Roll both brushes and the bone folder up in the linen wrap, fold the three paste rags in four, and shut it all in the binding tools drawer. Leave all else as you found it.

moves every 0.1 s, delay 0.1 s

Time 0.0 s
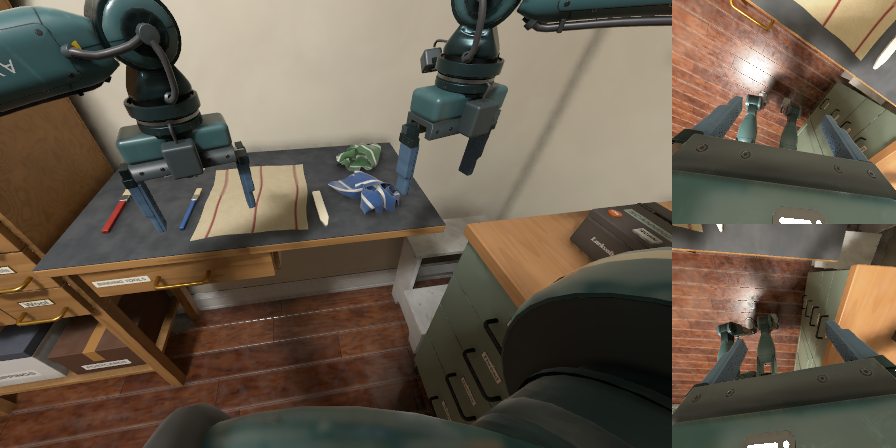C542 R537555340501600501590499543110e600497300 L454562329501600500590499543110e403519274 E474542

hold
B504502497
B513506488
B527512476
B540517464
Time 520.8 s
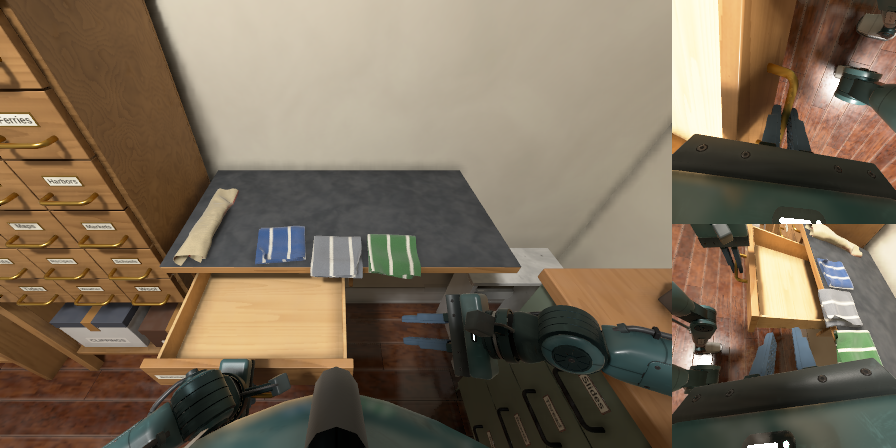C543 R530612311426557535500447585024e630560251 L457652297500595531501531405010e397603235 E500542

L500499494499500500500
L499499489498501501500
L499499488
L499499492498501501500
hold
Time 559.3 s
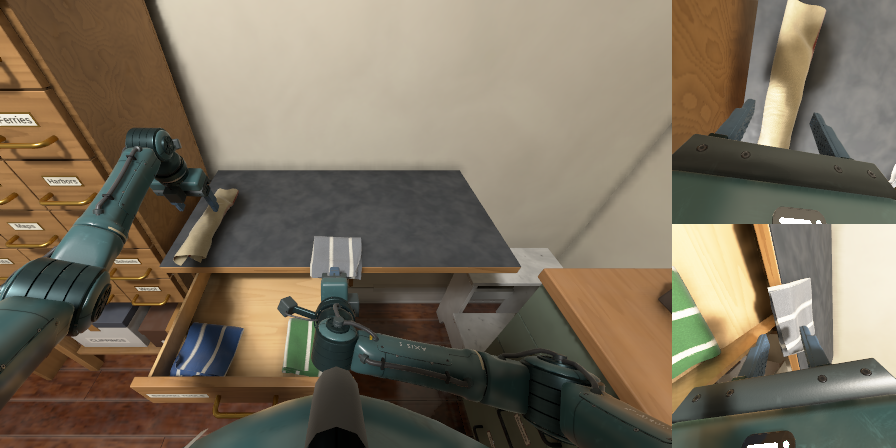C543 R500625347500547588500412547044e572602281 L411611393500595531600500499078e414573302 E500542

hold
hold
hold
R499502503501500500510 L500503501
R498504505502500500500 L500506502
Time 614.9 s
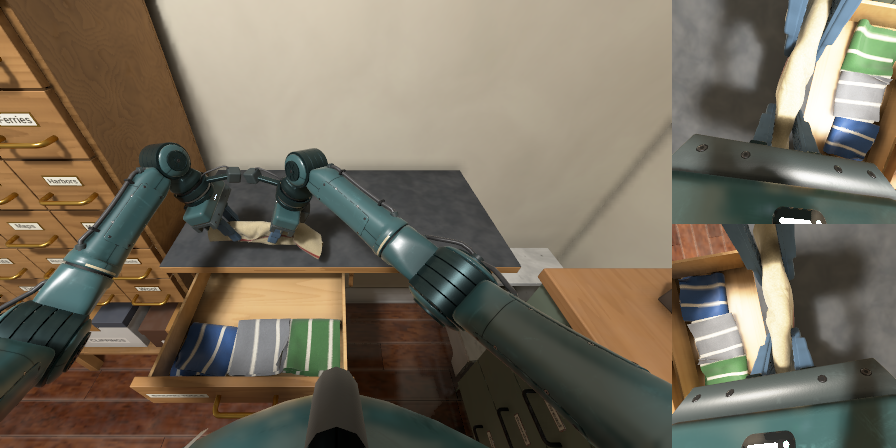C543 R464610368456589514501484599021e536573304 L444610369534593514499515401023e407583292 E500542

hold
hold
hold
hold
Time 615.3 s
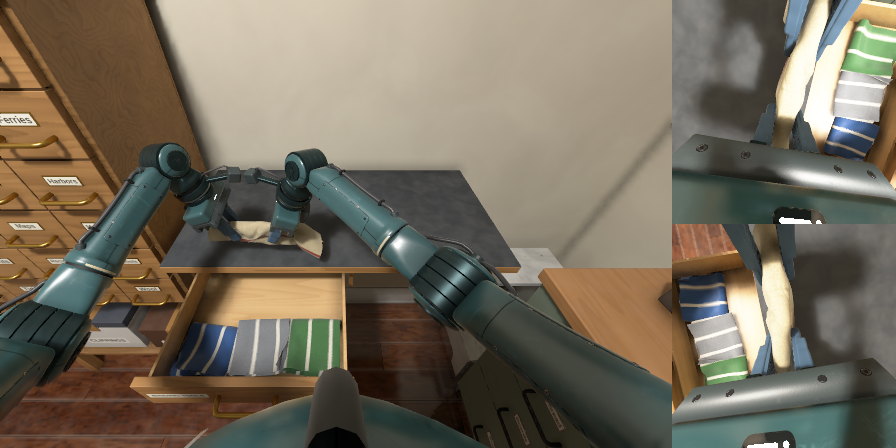C543 R464610368456589514501484599021e536573304 L444610369534593514499515401023e407583292 E500542

hold
hold
R500500500500500500506
hold
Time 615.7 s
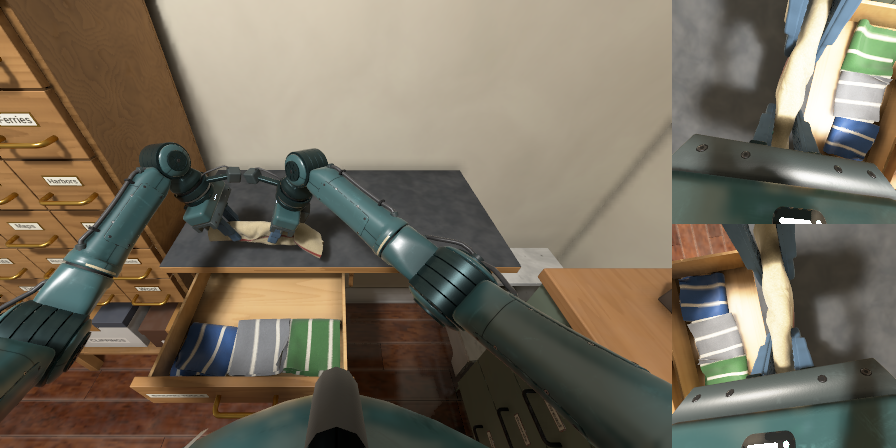C543 R464610368456589514501484599021e536573304 L444610369534593514499515401023e407583292 E500542

hold
hold
hold
R500500499500499500506
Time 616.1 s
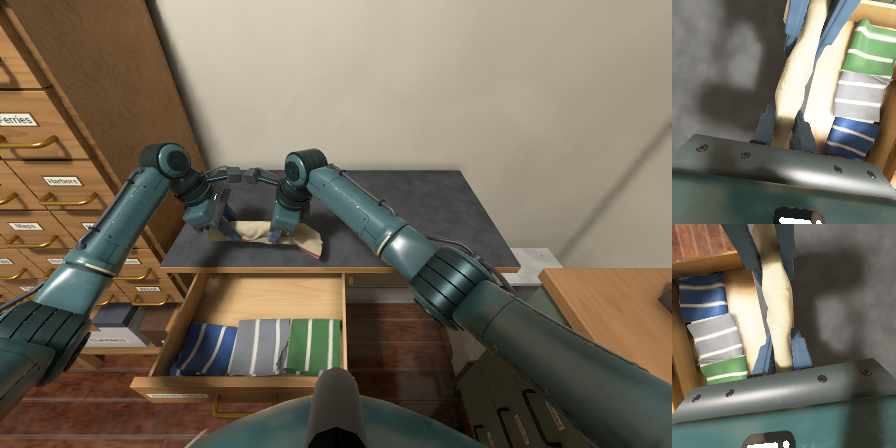C543 R464610368456589515501484599019e536573304 L444610369534593514499515401023e407583292 E500542

hold
hold
hold
hold
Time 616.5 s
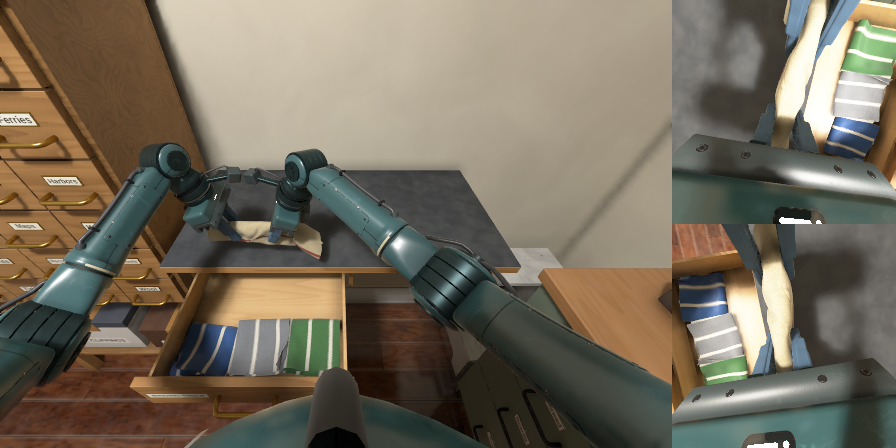C543 R464610368456589515501484599019e536573304 L444610369534593514499515401023e407583292 E500542

hold
L500500501501499500506
hold
hold
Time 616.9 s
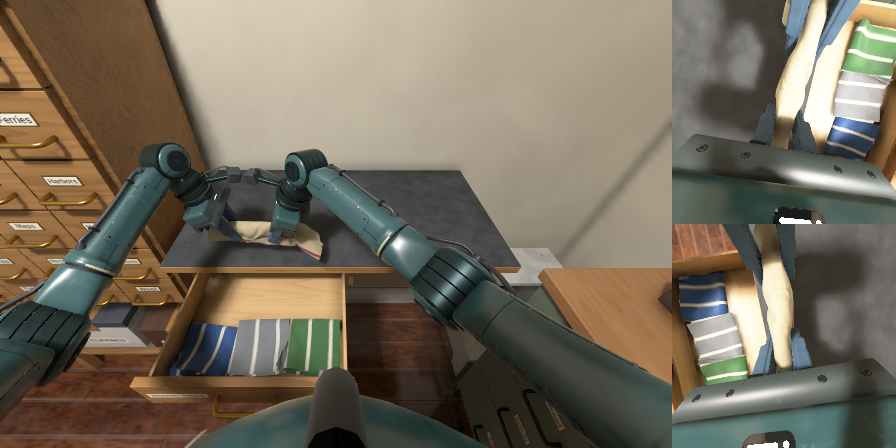C543 R464610368456589515501484599019e537573304 L444610369534593515499516401023e407584291 E500542

hold
hold
hold
hold
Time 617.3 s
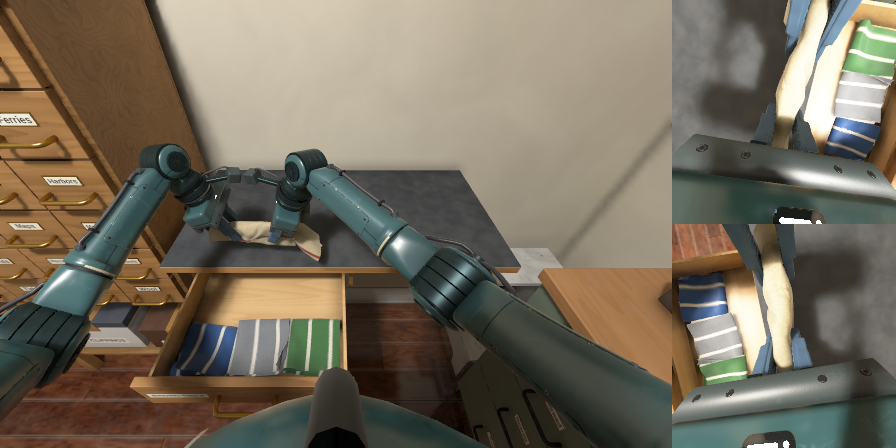C543 R464610368456589515501484599019e536573304 L444610369534593515500516401023e407584291 E500542

hold
hold
hold
hold
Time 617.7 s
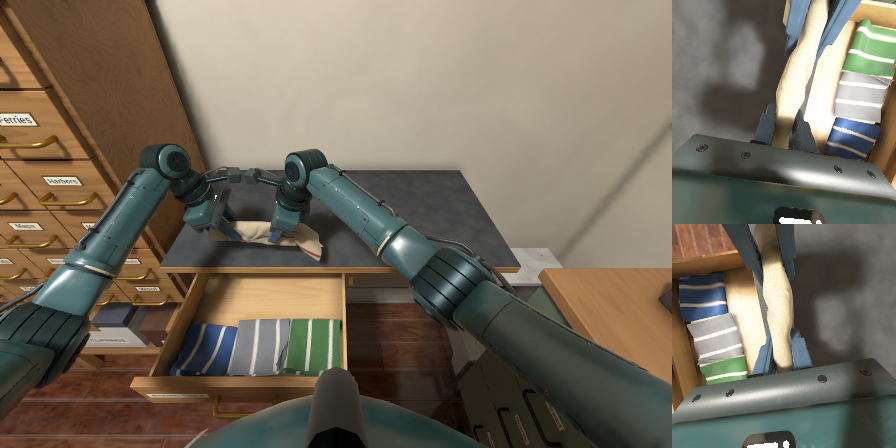C543 R464610368456589515501484599019e536573304 L444610369534593515500516401023e407584291 E500542

hold
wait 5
R499500493 L499500493
R498500486501500500500 L498500487501500500500
R498501483502500500500 L498500483502500499500
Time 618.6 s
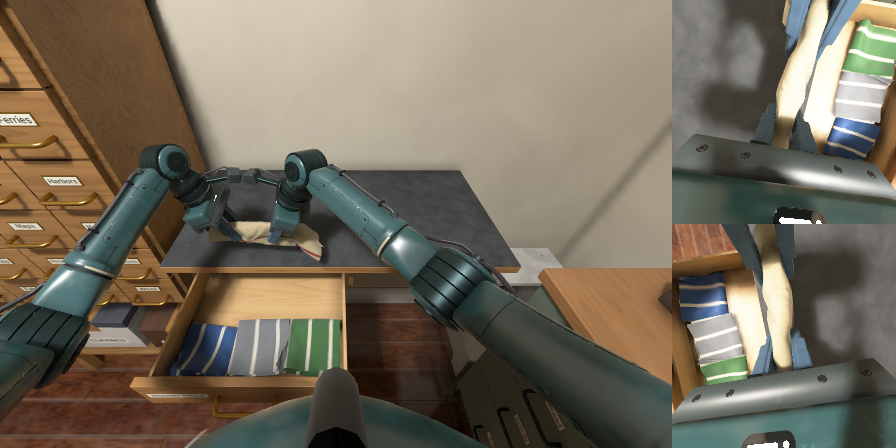C543 R464610367456589515501484599019e537574304 L443610368534593515500516401023e406584290 E500542

R499501483 L499501483
R499501483501499500500e510510496 L499502484501500500500
R498501484502499500500 L498501484502500500500
R498501483 L498501483
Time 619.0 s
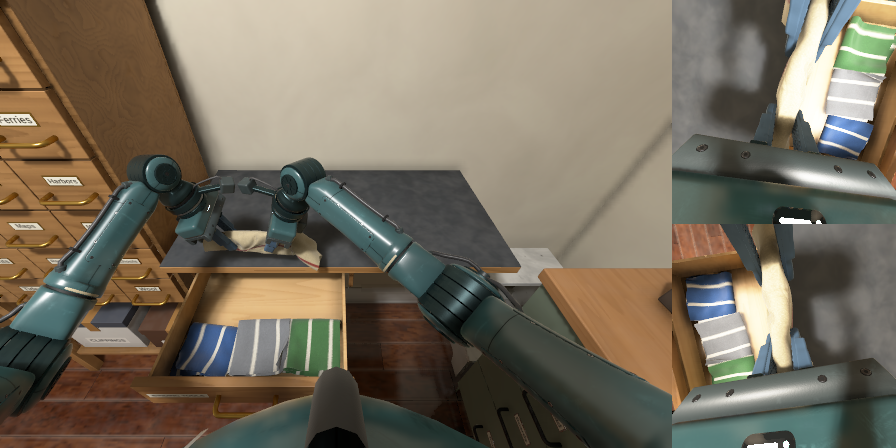C543 R463610360457588517501481598019e541580302 L443611361534592517500519402023e402587284 E500542

R498501483501500500500 L498502483501500500500
R499504484502500500500 L499505485502500500500
R499508486 L499508486502500500500
R499510486502499501500 L499510486502500500500
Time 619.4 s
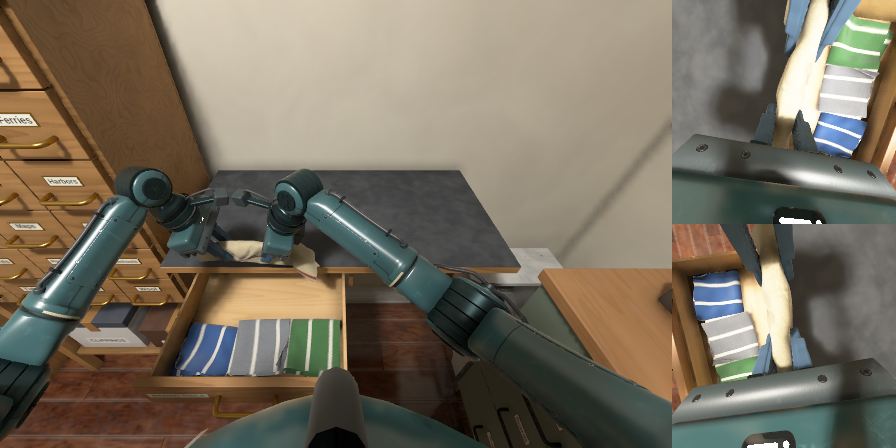C543 R462611354457588520501478598019e544584299 L442612354534592520500522402023e398590278 E500542

R500510486503499501500 L500510486502500500500
R500510486 L500510486502500500500
R499509486502500500500 L499510486502500500500
R499509486502500500500 L499510486502500500500
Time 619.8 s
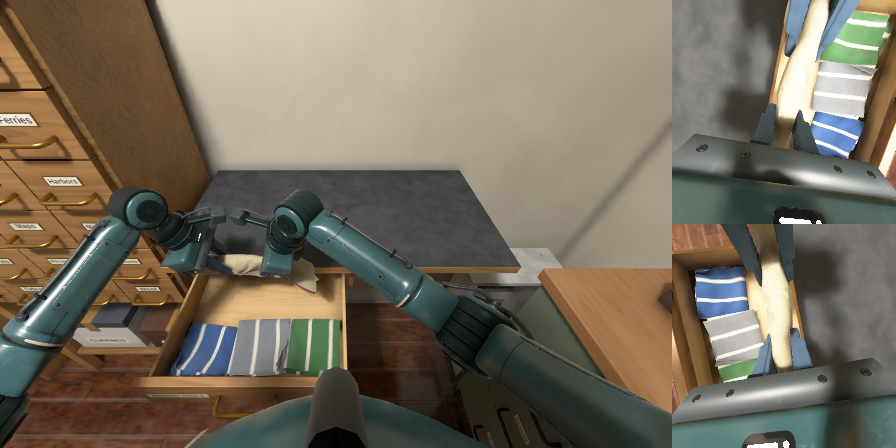C543 R462616348456587523501475597019e546589296 L442616348534591523500525403023e395592271 E500542

R500510487502500500500 L499510487502500500500
R500511491502500500500 L500511491502500500500
R500513495 L500513496502500500500
R500513498501499500500 L500513498
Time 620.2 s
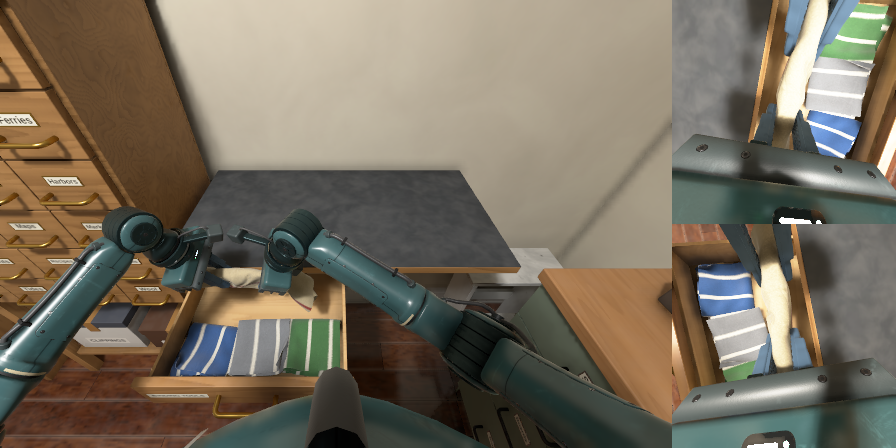C543 R462620343456586526501472596019e548593293 L441620343534590526500528404023e393594264 E500542

R500513498501499500500 L500513498501500500500
R500513498 L500513498501500500500
R500513498501500500500 L500513498502500500500
R500513498502500500500 L500513498e503506492
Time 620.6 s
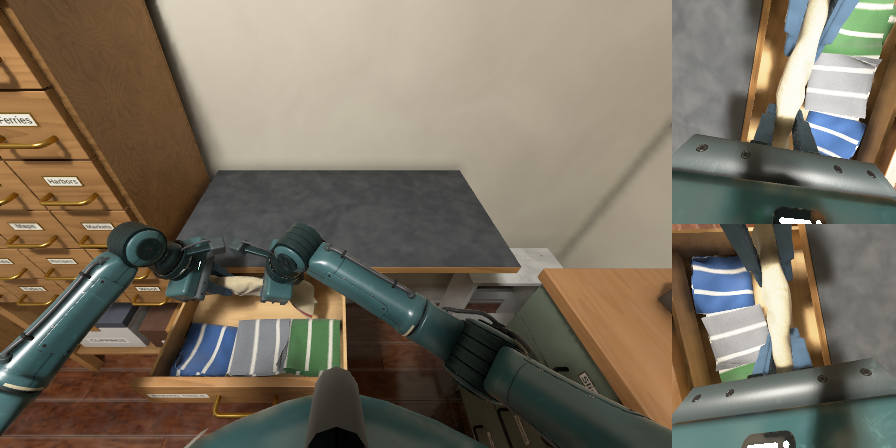C543 R462625342456586527501470596019e549595291 L441626342534590528500530405023e393596260 E500542

R500513497 L500513498501501500500
R500513497501500500500 L501513498501500500500
R500513498501499500500 L501513498501500500500
R500511498501499500500 L501511499502500500500
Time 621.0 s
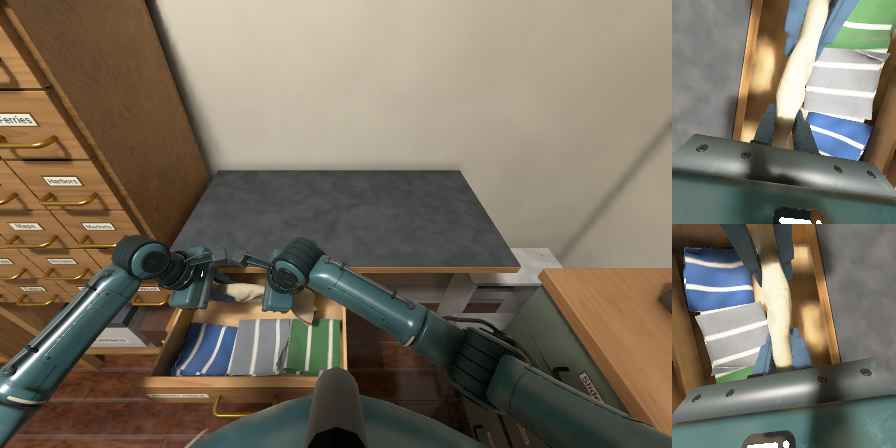C543 R462631341456585529501468595019e550597289 L441631342534589530500532405023e394597257 E500542

R500509499501500500500 L500509499
R500508499501500500500 L500509499501500500500
R500509499 L500509500501500500500
R500509499501499500500 L500509500501500500500
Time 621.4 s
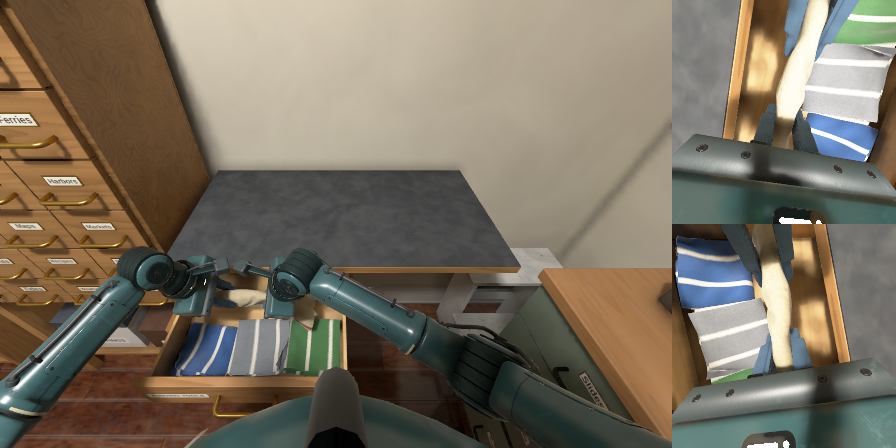C543 R462635341456585530501466594019e550599287 L441636341534588532500534406023e394598255 E500542

R500509499 L500509499501500500500
R500509499501500500500 L500509499501500500500
R500508499501500500500 L500508500501500500500
R500505499 L500505500
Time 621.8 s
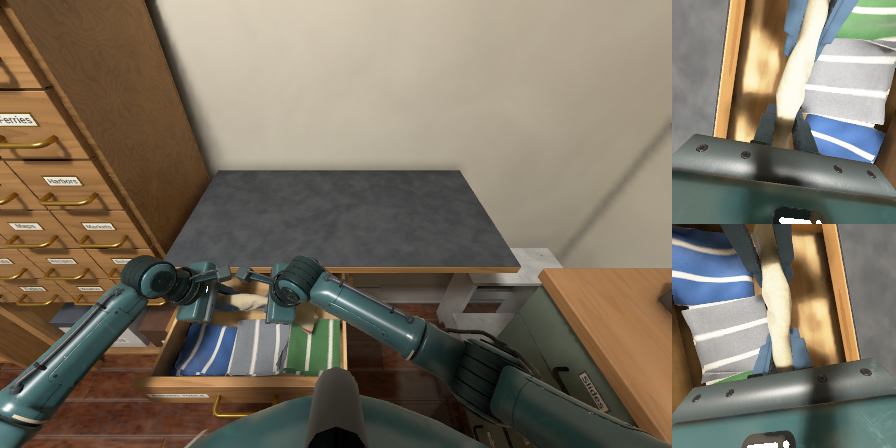C543 R462639341456584531500465594019e550600286 L441640341534588533500535406023e395599253 E500542

hold
hold
hold
hold
